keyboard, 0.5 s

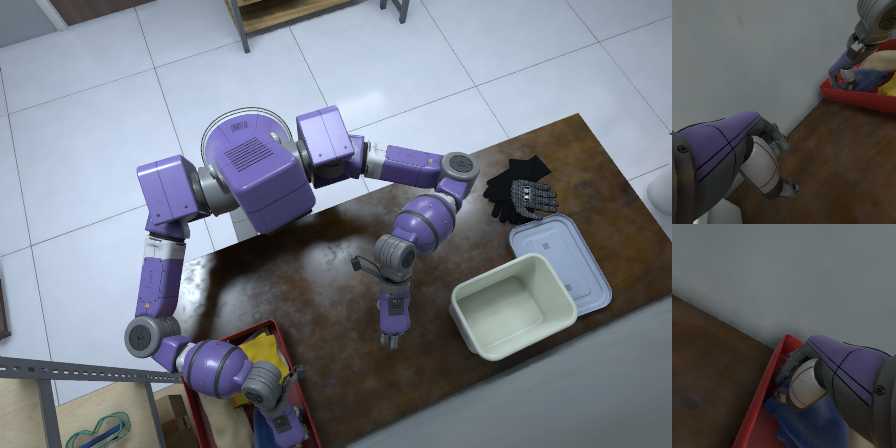R -94 1177 -82, 9 100 0, 33 -3 -95, 5, tips 16 39 123, 23 58 124, 6 61 125, -10 44 56. L 115 1056 138, 1 99 -10, -8 11 99, 44, tips 15 -17 124, 24 -76 125, 7 -76 125, -10 -40 66. Base. Camera 1200, 0 94 35, 100 0 0

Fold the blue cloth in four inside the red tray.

R> a2 r19 x5 thumb -1 1 -1 index 0 -1 0 middle -1 -1 0
